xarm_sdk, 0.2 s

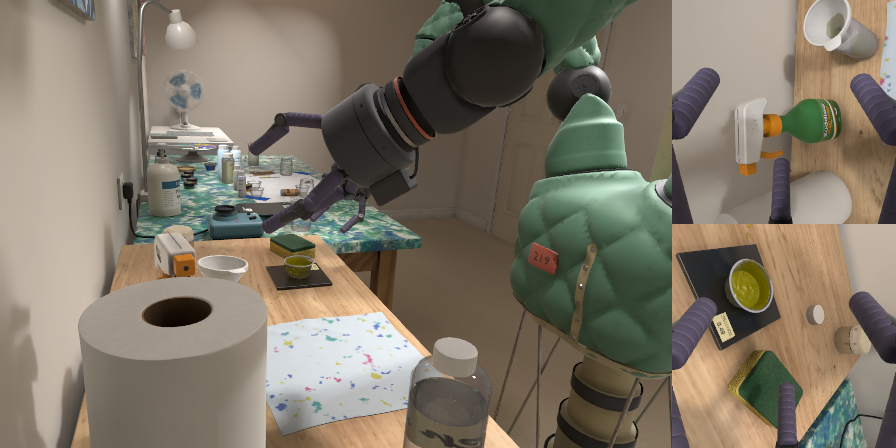R 533 -281 114, 78 34 -53, 48 21 85, 95. L 713 123 256, 60 -55 -58, -80 -42 -42, 94. Camera 821 607 372, -32 -90 -28, -94 32 5
right.set_servo_cartesian([532.6, -281.1, 114.4, 121.9, 0.0, 113.6])
right.set_gripper_position(793)
left.set_servo_cartesian([712.7, 123.5, 256.0, -144.1, -43.8, -88.8])
left.set_gripper_position(787)

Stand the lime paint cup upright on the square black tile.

right.set_servo_cartesian([524.3, -292.3, 130.7, 122.0, -0.1, 113.7])
right.set_gripper_position(792)
left.set_servo_cartesian([712.9, 123.4, 255.9, -144.0, -43.8, -88.8])
